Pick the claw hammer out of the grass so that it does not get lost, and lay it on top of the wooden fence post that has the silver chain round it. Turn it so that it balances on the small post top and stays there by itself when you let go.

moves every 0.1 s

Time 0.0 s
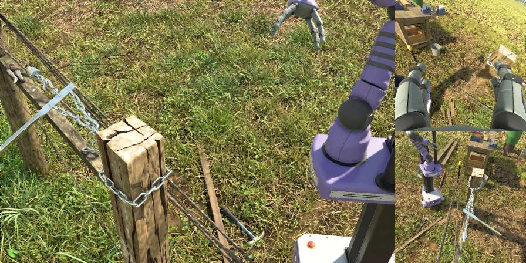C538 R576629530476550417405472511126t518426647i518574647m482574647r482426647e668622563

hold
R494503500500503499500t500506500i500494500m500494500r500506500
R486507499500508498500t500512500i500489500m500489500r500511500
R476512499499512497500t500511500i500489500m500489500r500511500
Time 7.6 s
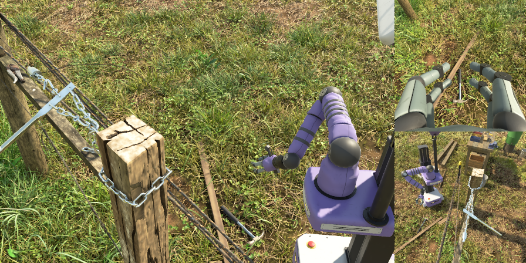C538 R573842615454564561579500561037t518473646i518526647m482526647r482474647e647744619

R500520500e500520500
R500518500e500518500
R500514500e501514500
R500510500e500510500
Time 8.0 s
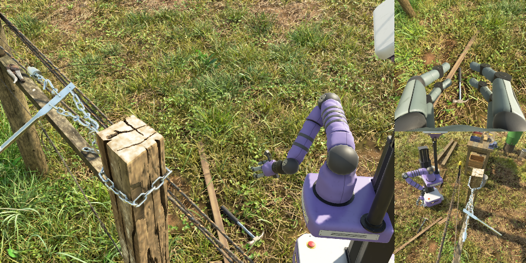C538 R573849615454564561579500561037t518473646i518526647m482526647r482474647e647752619

hold
hold
hold
hold
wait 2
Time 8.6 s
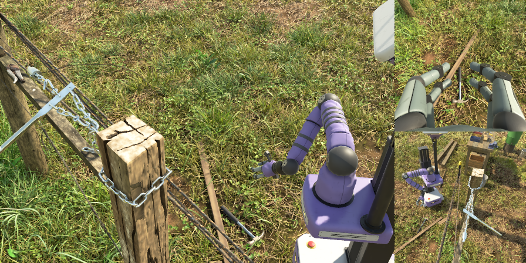C538 R573850615454564561579500561037t518473646i518526647m482526647r482474647e647753619

R500502500
R500506500e501507500
R500511500e500511500
R500516500e500516500
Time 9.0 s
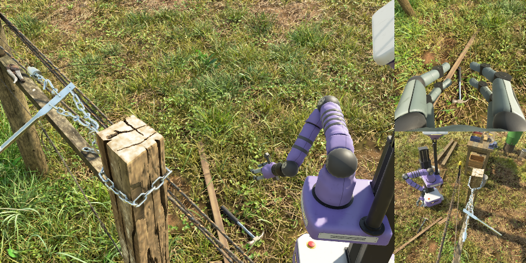C538 R573854615454564561580500561037t518473646i518526647m482526647r482474647e647756619

R500520500e500520500
R500524500e500524500
R500528500e500528500
R500528500e500528500
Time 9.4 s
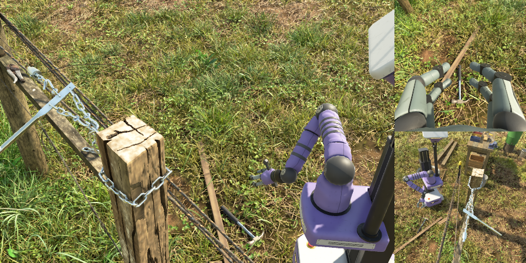C538 R573865615454564561580500561037t518473646i518526647m482526647r482474647e647766619

R500525500e500525500
R500522500e500522500
R500521500e501521500
R500521500e501522500
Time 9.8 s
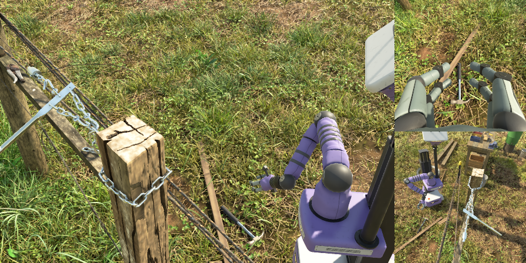C538 R573875615454564561580500561037t518473646i518526647m482526647r482474647e647777619

R500520500e500520500
R500518500e500518500
R500519500e500519500
R500520499e500521500
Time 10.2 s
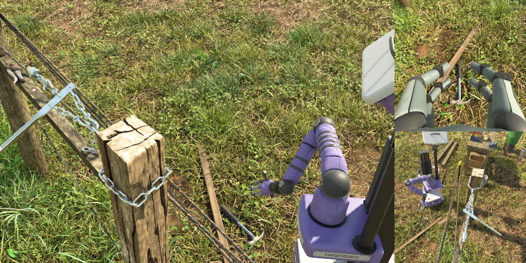C538 R573884615454564561580500561037t518473646i518526647m482526647r482474647e647786619

R500521500e500521500
R500522500e500521500
R500522500e500522500
R500521500e500522500
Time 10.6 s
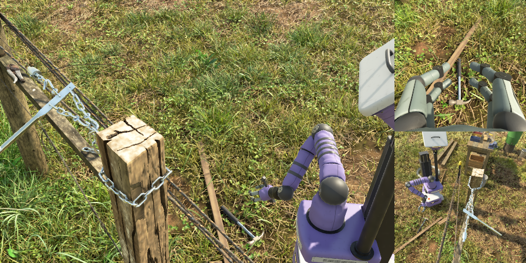C538 R573894615454564561579500561037t518473646i518526647m482526647r482474647e647795619

R500519500e500520500
R500518500e500518500
R500518500e500518500
R500516500e500516499
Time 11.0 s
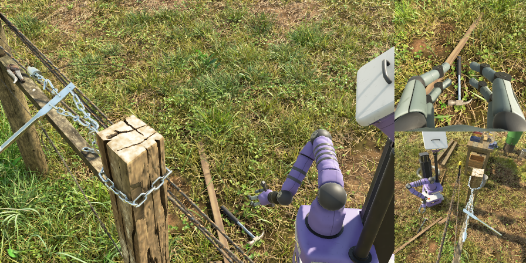C538 R573902615454564561580500561037t518473646i518526647m482526647r482474647e647804619

R500512500e501512500
R500507500e500507500
R500502500
hold
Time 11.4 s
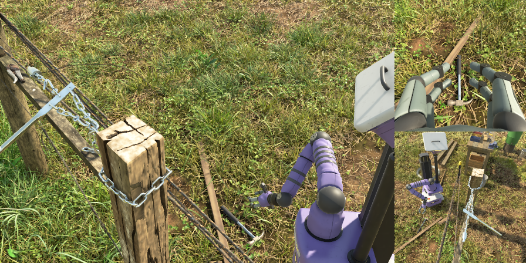C538 R573904615454564561579500561037t518473646i518526647m482526647r482474647e647807619

hold
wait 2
R500499501
R499494505500501502500
R498488511501502504500
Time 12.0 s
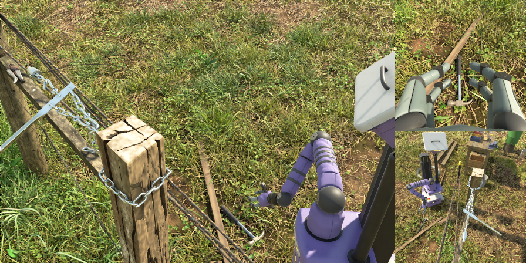C538 R573903616453564561580501560037t518473646i518526647m482526647r482474647e647806619

R497481517502503505500
R497474522502503507500e512481496
R497467527503504509500e514475495
R497459531504504511500e519471493
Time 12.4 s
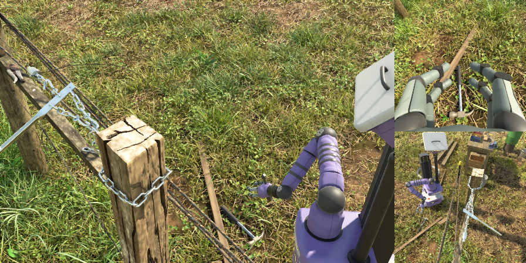C538 R572892626450557566582507556037t518473646i518526647m482526647r482474647e653798617

R499451534505504512500e521469489
R501444535505505512500e523464486
R502437534506504513500e524461482
R505430533507503513500e525458477
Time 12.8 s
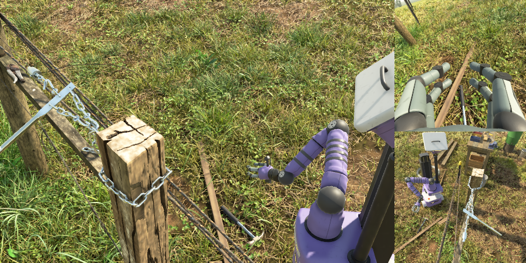C538 R571867641446542573584519552037t518473646i518526647m482526647r482474647e662782611

R507426530508502512500e524456473
R508423525508500512500e522455468
R508421519509499511500e519454464
R508421512509499508500e514454460
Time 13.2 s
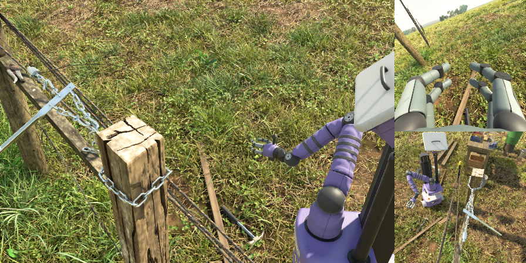C538 R575833653441523577580527553037t518473646i518526647m482526647r482474647e672761597

R506424505508497506500e509454456
R503428498508496504500e504456453
R499434491507495503500e497458451
R494442485506495501500e490460451
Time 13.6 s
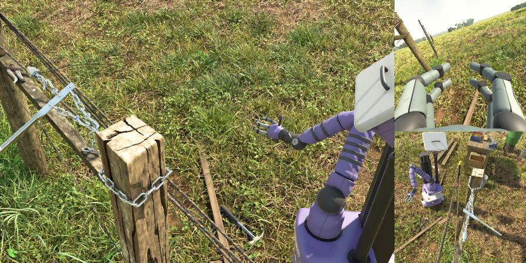C538 R576800652435510576575526561037t518473646i518526647m482526647r482474647e674741576

R490451481505494498500e483463452
R486462477503494496500e477467453
R483474476501495494500e471471456
R481487477499495492500e466476460
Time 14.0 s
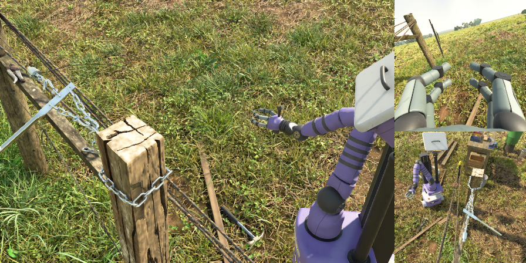C538 R570783642430511570571519568037t518473646i518526647m482526647r482474647e664726555

R481498479497496490500e462480464
R481509481495498489500e459485468
R483518484494499489500e457489474
R486524487494500488500e457492479
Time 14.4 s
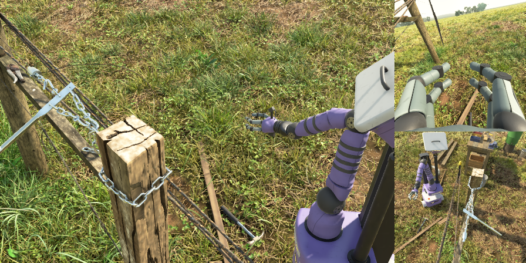C538 R562787634430527566571512570037t518473646i518526647m482526647r482474647e646719540

R490529489493502487500e458495483
R493533491492503488500
R496534493492503489500
R499533494493503489500e466503495
